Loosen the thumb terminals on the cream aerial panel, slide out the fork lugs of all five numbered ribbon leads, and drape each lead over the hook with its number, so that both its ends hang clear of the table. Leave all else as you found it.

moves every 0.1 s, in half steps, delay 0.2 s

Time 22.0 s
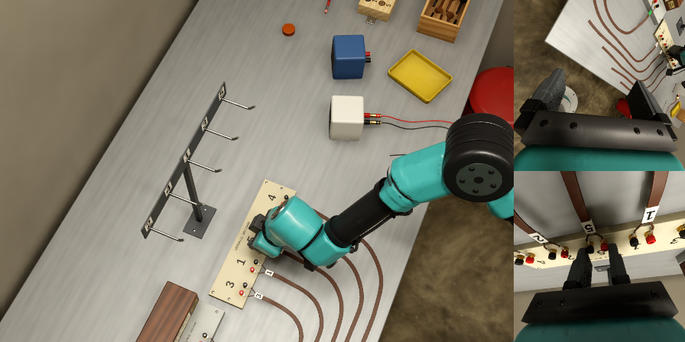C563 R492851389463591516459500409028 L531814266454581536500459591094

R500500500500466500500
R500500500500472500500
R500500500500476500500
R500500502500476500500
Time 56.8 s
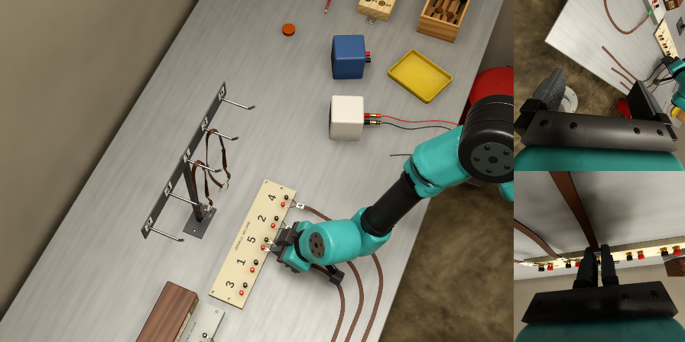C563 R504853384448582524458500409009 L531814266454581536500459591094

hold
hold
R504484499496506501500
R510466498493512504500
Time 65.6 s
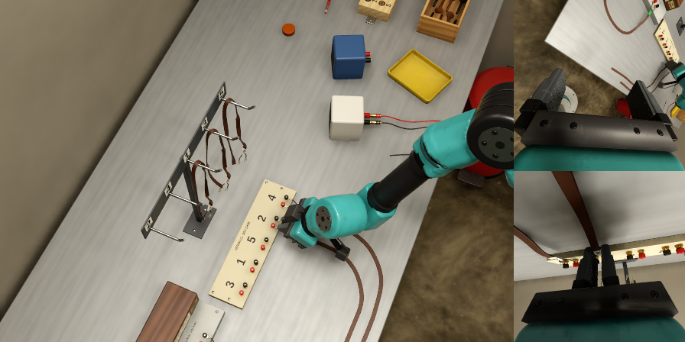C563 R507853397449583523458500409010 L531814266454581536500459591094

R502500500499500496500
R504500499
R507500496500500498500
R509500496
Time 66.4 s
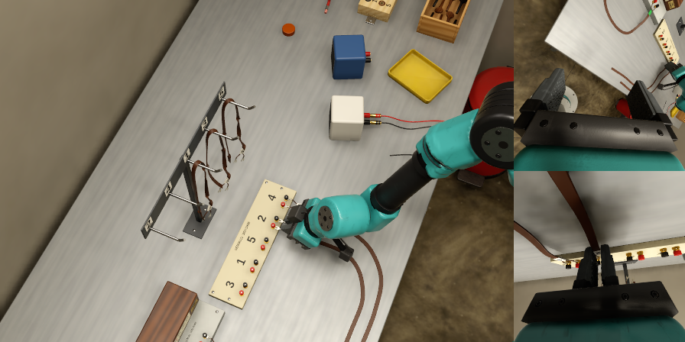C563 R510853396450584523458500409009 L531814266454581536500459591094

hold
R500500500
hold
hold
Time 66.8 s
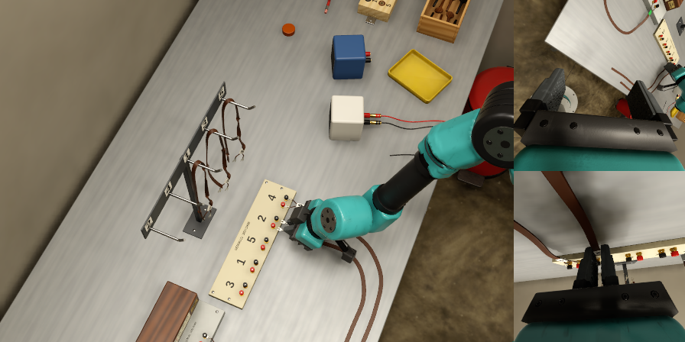C563 R511853396450584523458500409009 L531814266454581536500459591094

R502492500498504500500
R506478499495508503500
R514456497491514504500
R520436496487520507500
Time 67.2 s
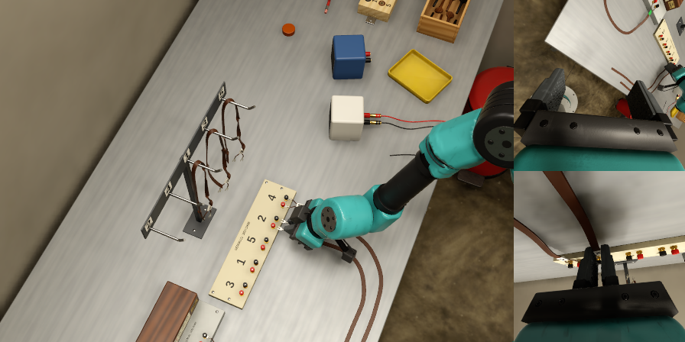C563 R511852396450584523456499410009 L531814266454581536500459591094

R520418489482526510500
R515408486480532513500
R506404480480532513500
R496402474478534513500
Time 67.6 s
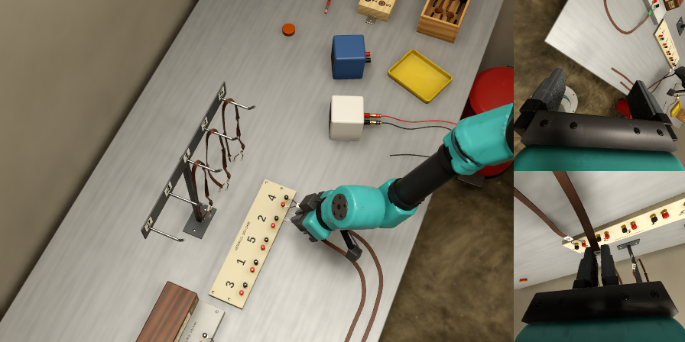C563 R515836394449583522442486419009 L531814266454581536500459591094

R487408468478534511500
R479408464478534513500
R477410464480534513500
R477408464478536513500
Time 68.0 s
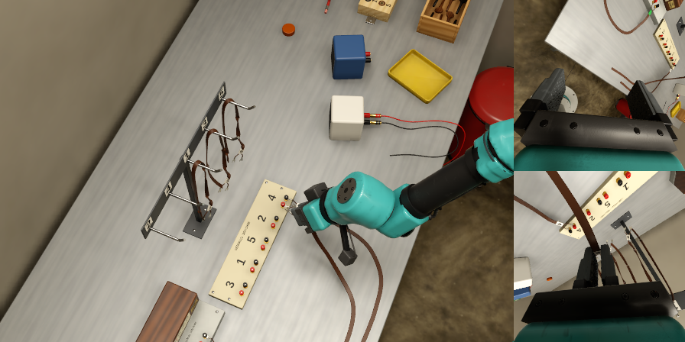C563 R513815388446582522427468440009 L531814266454581536500459591094

R473412463478534511500
R469410462478534513500
R461416464478534513500
R448422463478536513500
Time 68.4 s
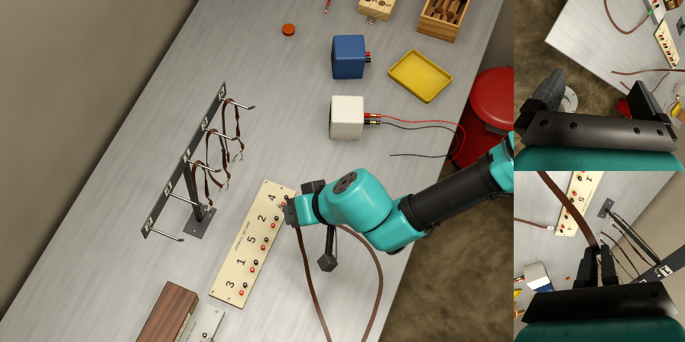C563 R508795380445580522418452468009 L531814266454581536500459591094

R432436462478534513500
R422450464480532513500
R412464467482530512500
R407472470484528512500
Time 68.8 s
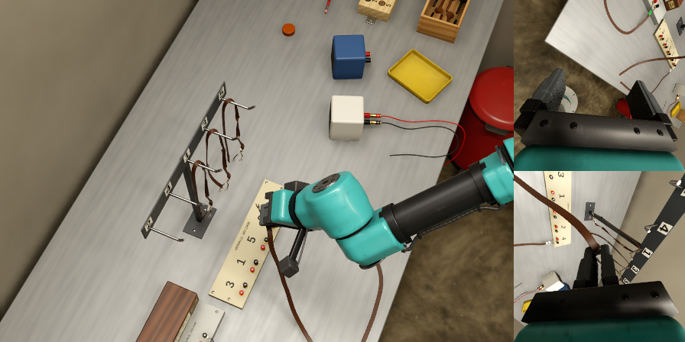C563 R495780372443579524419442498009 L531814266453581536500459591094

R410480473484526510500
R414482474486524509500
R432486481490518509500
R452492486493512506500
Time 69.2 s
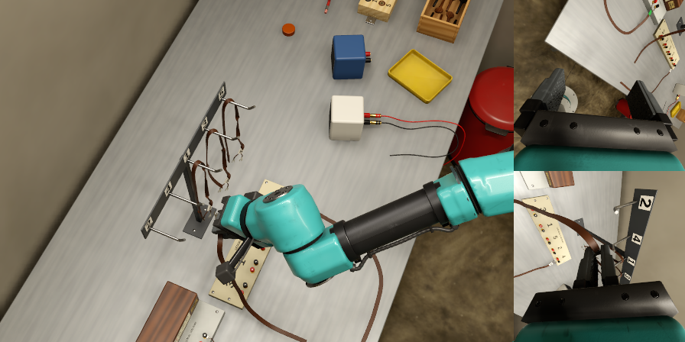C563 R476774365443578526426437523009 L531814266453581536500459591094

R474494494497506505500
R489498496498502502500
hold
hold
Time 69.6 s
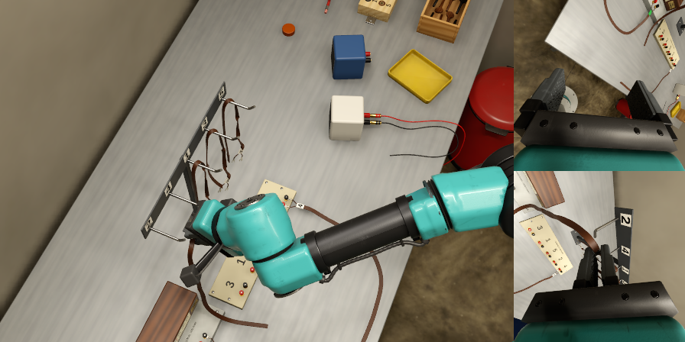C563 R467772362442577527430436532009 L531814266453581536500459591094

hold
R483502508
R465504516
R450510526
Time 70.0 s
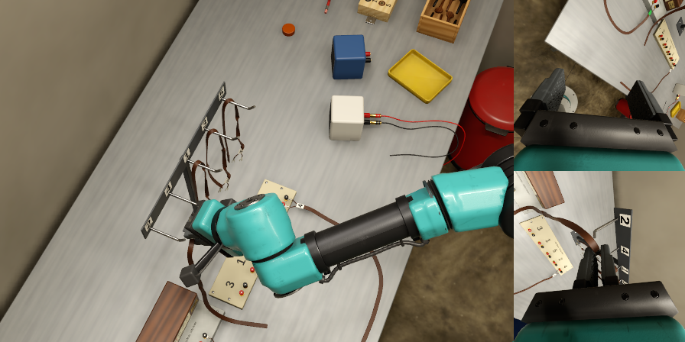C563 R466772362442577527430436532009 L531814266453581536500459591094

R446514533
R465530535
R493544530
R512552516
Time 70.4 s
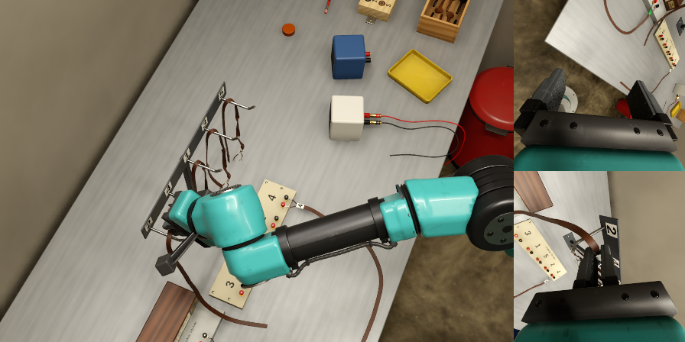C563 R456775368442577527430436532009 L531814266453581536500459591094

R522554499
R539544483497500497500
R554540475499500494500
R551548474502492491500
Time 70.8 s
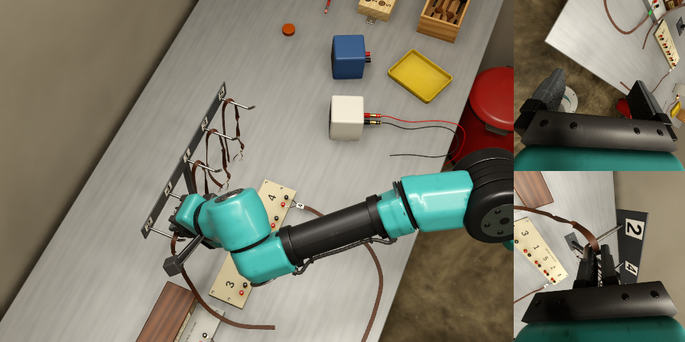C563 R459786370442577527430436532009 L531814266454581536500459591094

R538564479505484487500
R524580486509480486500
R510592491511478485500
R501598496509480486500
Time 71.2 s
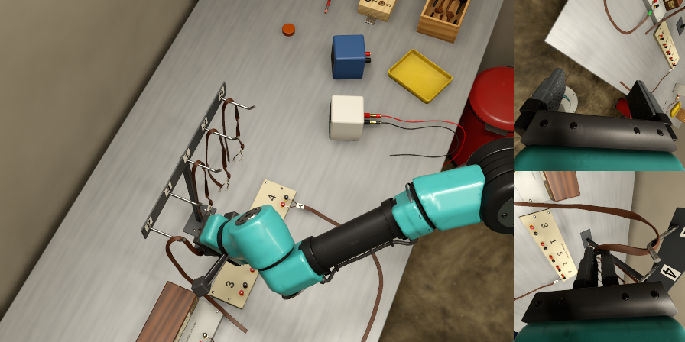C563 R469798365446580524423441525009 L531814266454581536500459591094

R496596499506484488500
R494594501504486491500
R496590501504488491500
R496568501505492493500
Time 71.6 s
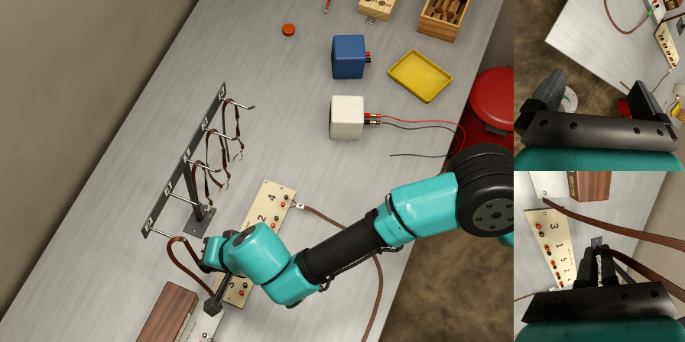C563 R469819365451584522415448510009 L531814266453581536500459591094

R496548501503494495500
R500524500502496498500
hold
hold
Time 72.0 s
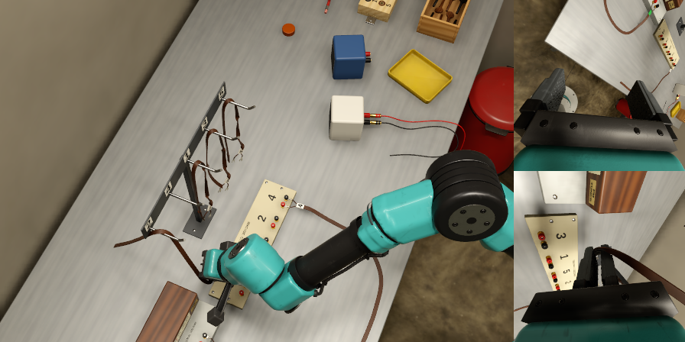C563 R468833365453586522413452503009 L531814266453581536500459591094

hold
hold
R500500500500500500519
R502500500
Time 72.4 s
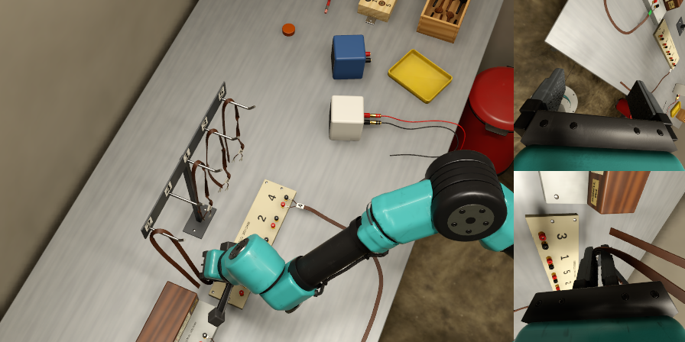C563 R468833365453586522413452503009 L531814266454581536500459591094

R504500499
R505500497
R511498493
R521496491
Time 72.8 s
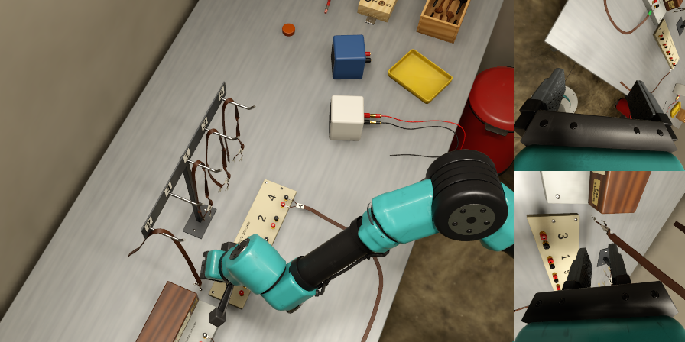C563 R469833365453586522413452503028 L531814266454581536500459591094

R544496484500498500500
R560496484504494499500
R569502513511480495500
R570512548518464490500
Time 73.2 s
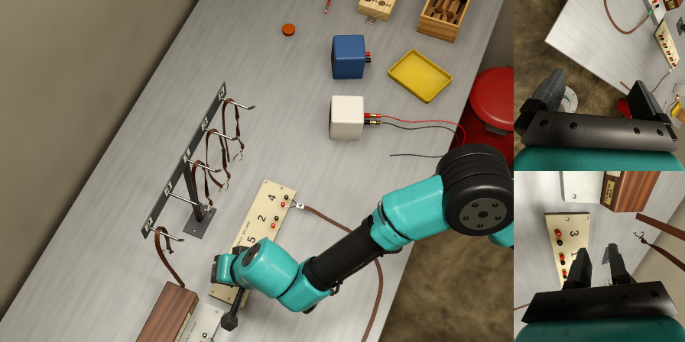C563 R476832362453586522413452502028 L531814266454581536500459591094

R565516571524454488500
R559518577526452488500
R557520579526452486500
R557518579526452486500
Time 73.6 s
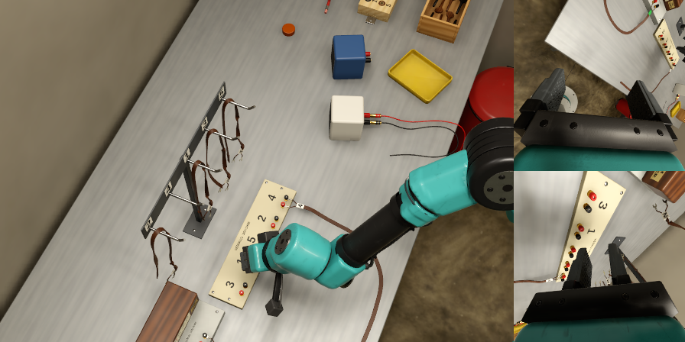C563 R491835373453585522414460470028 L531814266454581536500459591094

R557518581528450487500
R555518580526452488500
R556520582526452488500
R554518576526454488500
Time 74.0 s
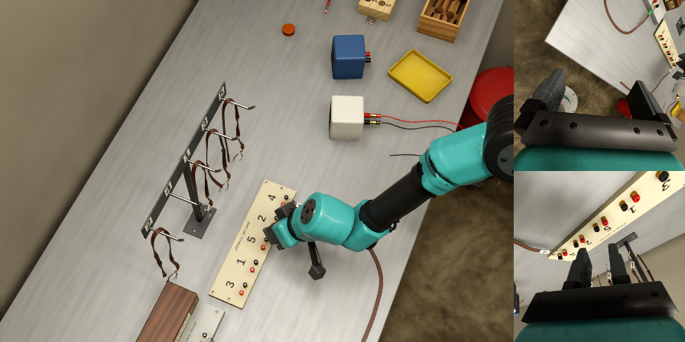C563 R503839391453585522429478433028 L531814266454581536500459591094

R544522566520462489500
R532526552517470492500
R515536531509482496500
R500542516504494499500
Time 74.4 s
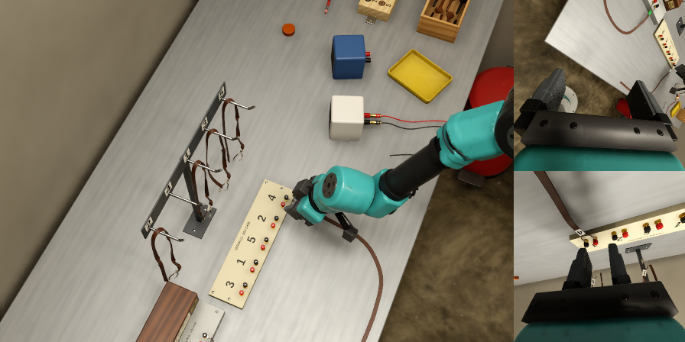C563 R513843406453585522453496412028 L531814266454581536500459591094

R492542508502498500500
R493534506
R496520501
hold
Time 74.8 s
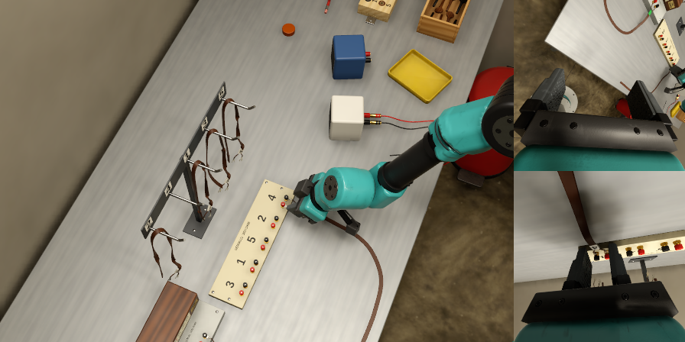C563 R513852410453585522458500409028 L531814266453581536500459591094

R500500500
hold
R500500500500500500472
hold
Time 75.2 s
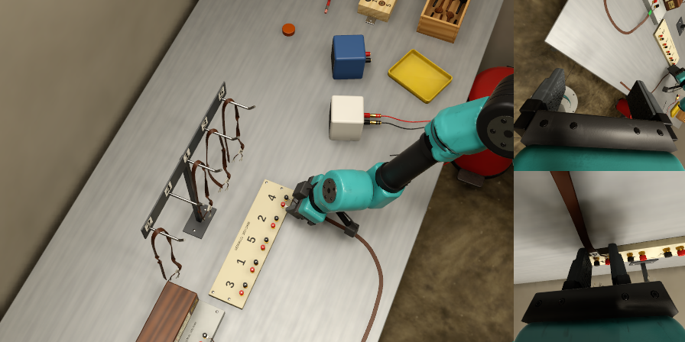C563 R513853410453585522458500409028 L531814266453581536500459591094

hold
hold
hold
hold
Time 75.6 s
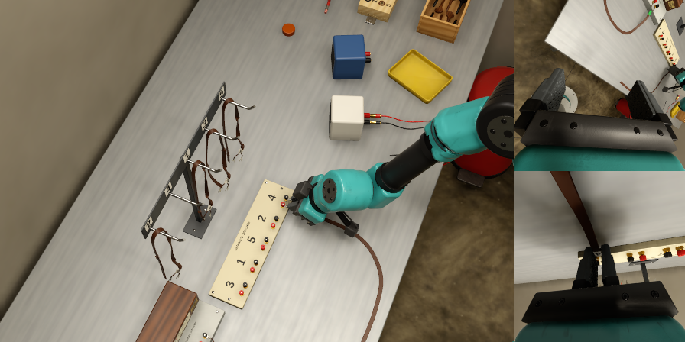C563 R513853410453585522458500409010 L531814266453581536500459591094

hold
hold
hold
R500500500498500498500
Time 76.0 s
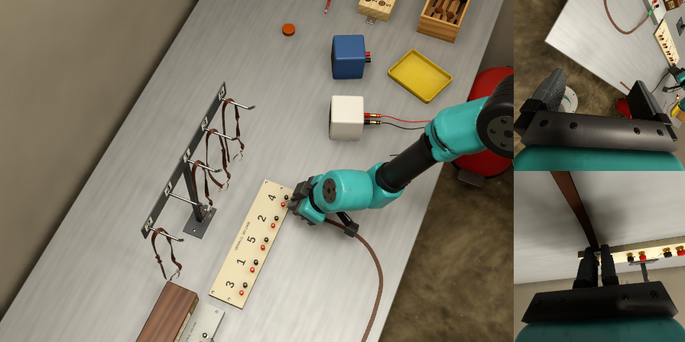C563 R513853410453585522458500409009 L531814266453581536500459591094

R502500500497500497500
R504500499497500497500
R507500496
R509500496
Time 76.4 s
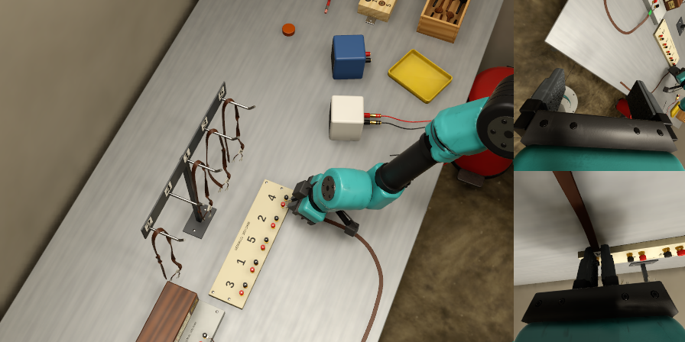C563 R513853410454586521458500409009 L531814266453581536500459591094

R509500496
R509500496
R509500496
hold
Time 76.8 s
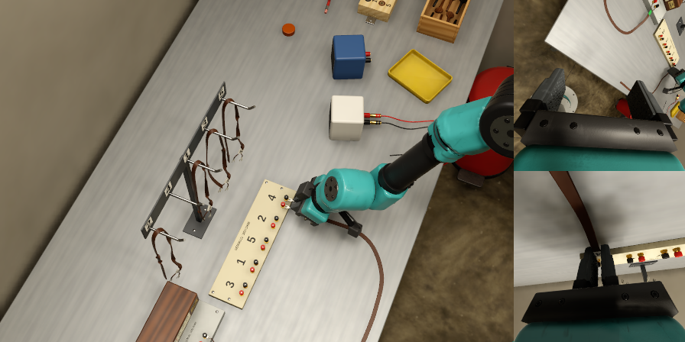C563 R515853409454587521458499409009 L531814266454581536500459591094

R502500500
hold
hold
R504484499500506502500
R509464496499512506500
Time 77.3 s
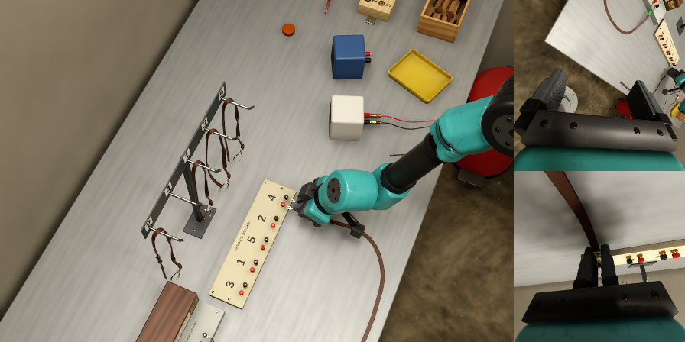C563 R516853409454587520458499409009 L531814266454581536500459591094

R517438494497520513500
R521420493496528517500
R518404488493536522500
R511398483489538523500
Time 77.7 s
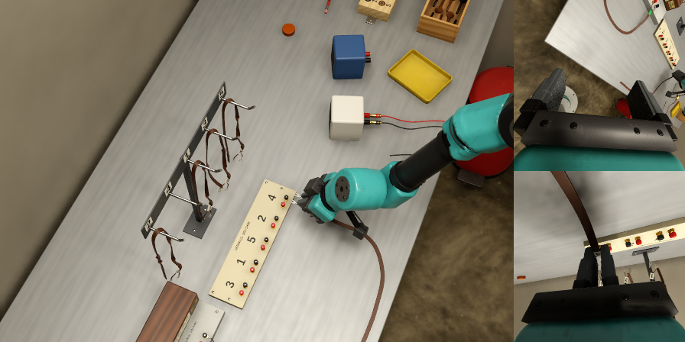C563 R519843408451583525448495415009 L531814266454581536500459591094

R501394475484538522500
R489400470482538520500
R480400466480538521500
R478400466480538521500
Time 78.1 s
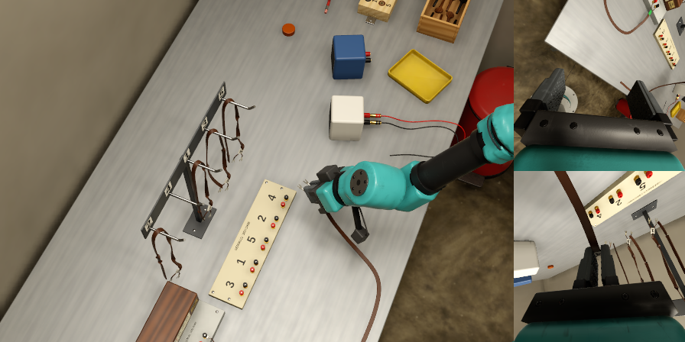C563 R520821404446578532428477434009 L531814266454581536500459591094

R477402464480538521500
R475400463478538521500
R465404463476538520500
R453412464476536520500
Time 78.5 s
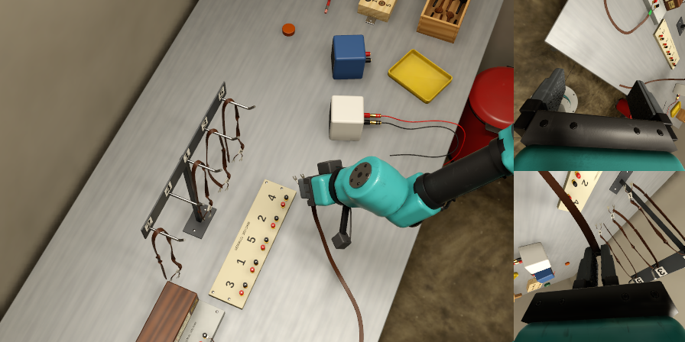C563 R516799396443574536418456463009 L531814266454581536500459591094

R436424463473534518500
R422440464471532517500
R409458468470528513500
R402470473472524511500
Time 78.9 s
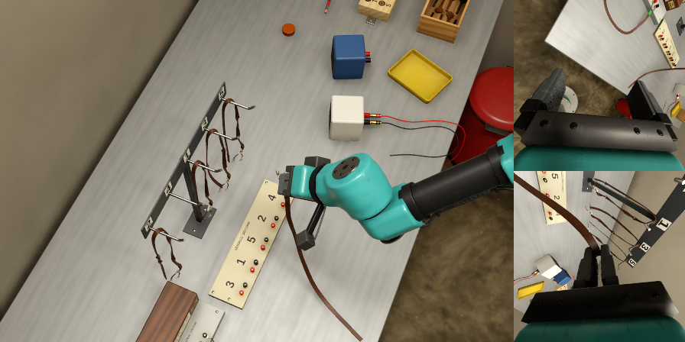C563 R504780387443574536420440496009 L531814266453581536500459591094

R400478476474520510500
R411482477476518510500
R432488483481514508500
R454492488487508507500
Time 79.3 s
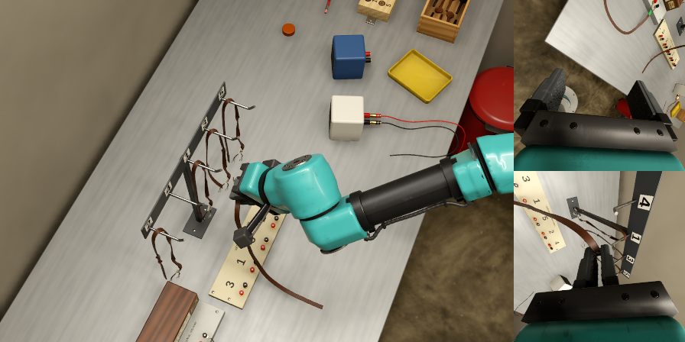C563 R483774381443576530427436523009 L531814266453581536500459591094

R476494495
R493498497
R500500500500500500500
hold
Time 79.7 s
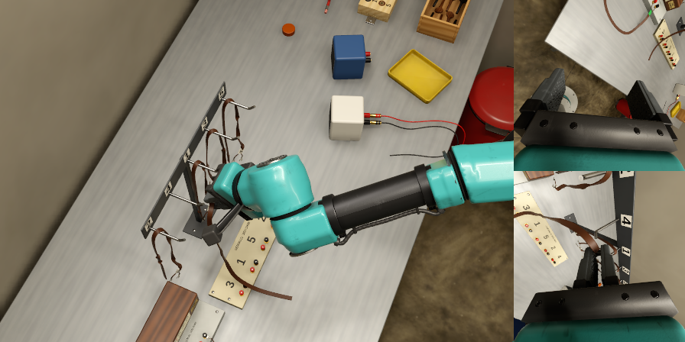C563 R475772379442577527430436532009 L531814266453581536500459591094

hold
R487500507
R471502515
R452506525
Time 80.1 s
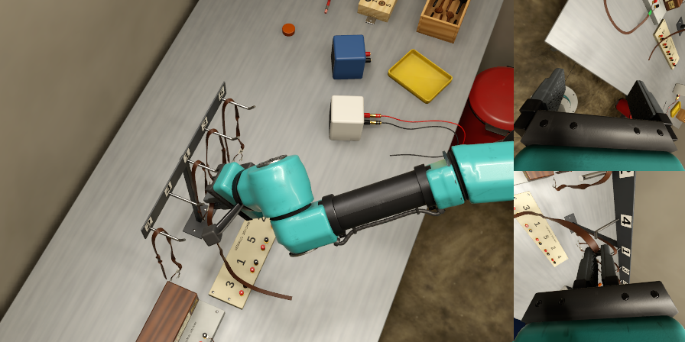C563 R474772379442577527430436532009 L531814266453581536500459591094

R444508533
R459524536
R487538534
R505550521
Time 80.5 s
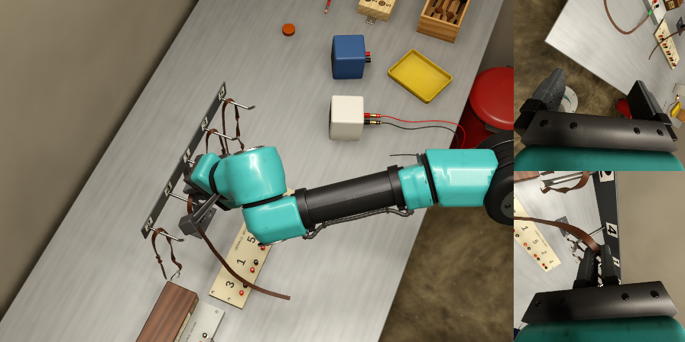C563 R464774385442577526430436532009 L531814266453581536500459591094

R515554503
R534548486500500498500
R550540478499500494500
R554544475498496492500
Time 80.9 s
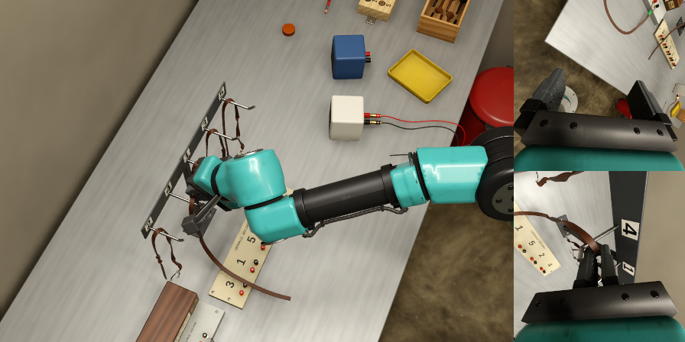C563 R466785388442577527430436532009 L531814266454581536500459591094

R546558477502492489500
R529574483506488488500
R514590489508484488500
R503596495506484488500
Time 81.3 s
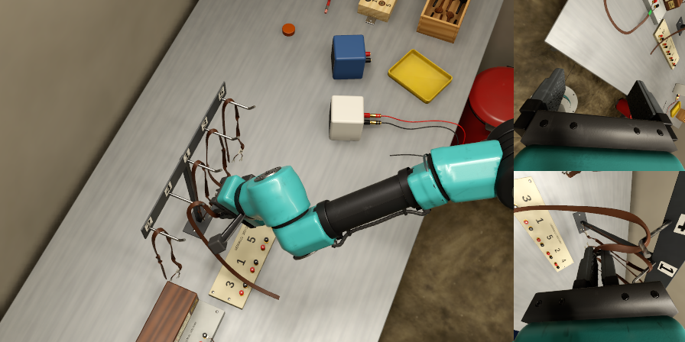C563 R476796383446580525425440528009 L531814266454581536500459591094

R498594500504488489500
R497594503502490489500
R496588501502490491500
R496570501503492493500
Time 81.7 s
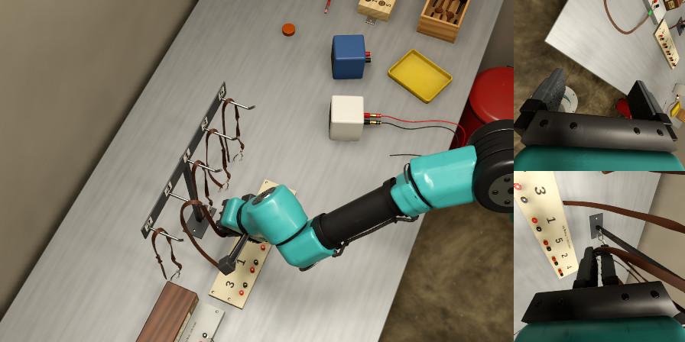C563 R477817382450584523418446518009 L531814266453581536500459591094

R496550499501494496500
R498524500
R500508502500500498500
hold
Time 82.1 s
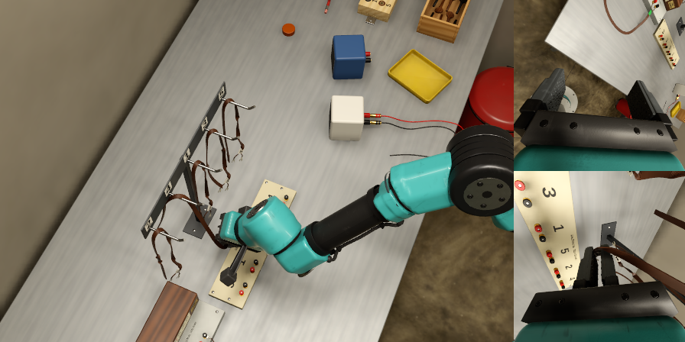C563 R476831382453586522415450513009 L531814266453581536500459591094

hold
hold
R502500500500500500519
R503500497
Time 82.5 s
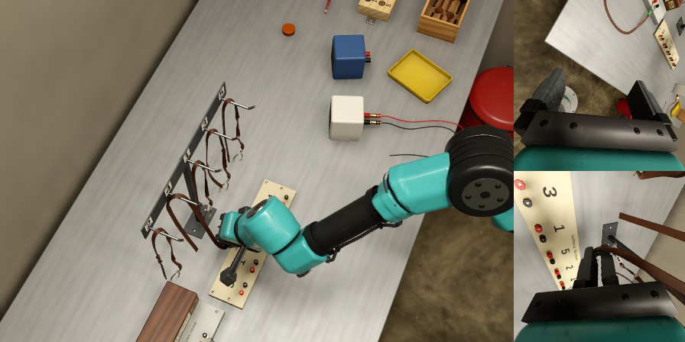C563 R476831383453586521414450513009 L531814266454581536500459591094

R505500497
R505498497
R513498495
R524496488500500500540
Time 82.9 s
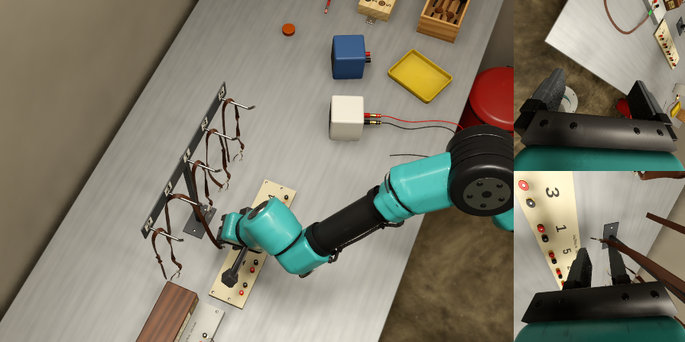C563 R477831382453586521414450513028 L531814266454581536500459591094

R543488480496498501540
R556480475490494502540
R547472481484490504540
R528468489479488505539
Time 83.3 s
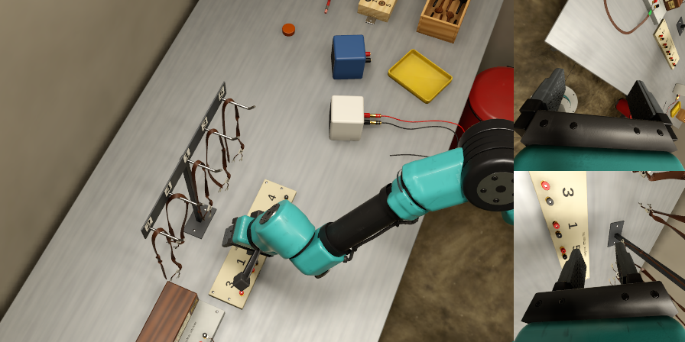C563 R484829379453586519414450513050 L531814266454581536500459591094

R521466491477488505500
R515470494479488505500
R511472495480488504500
R511476495482490504500
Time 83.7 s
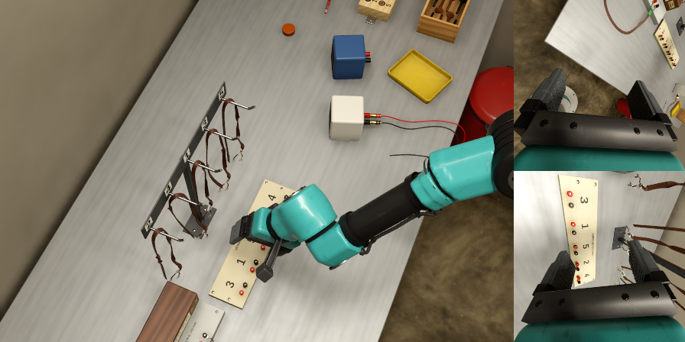C563 R490822376448586502415449513086 L531814266454581536500459591094

R509474496482490504500
R509472496482490504500
R509470494480488504500
R509472496480488504500
